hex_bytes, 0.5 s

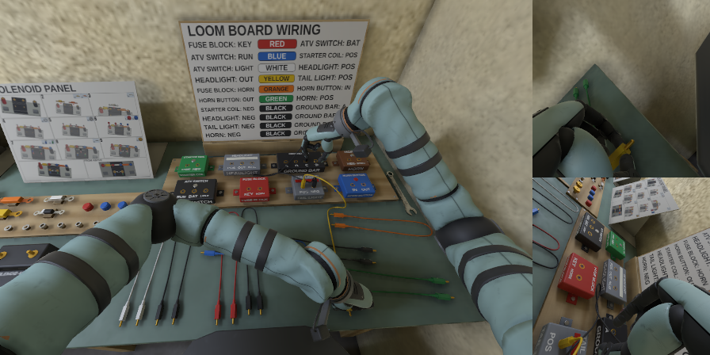R 124 372 404, 5 99 9, -89 0 46, 12, tips 13 22 105, 13 57 105, 5 37 62. L 180 537 99, 0 100 -5, -100 0 -1, 2, tips 15 -28 90, 15 -48 90, 5 -36 55. Base. Head -3 43. Camera 544, 0 74 67, 100 0 0

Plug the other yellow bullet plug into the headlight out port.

800800800800800800D888008008008008008008008008008048017BB800800800FFF8008008008008008008017F27E6800800800800800
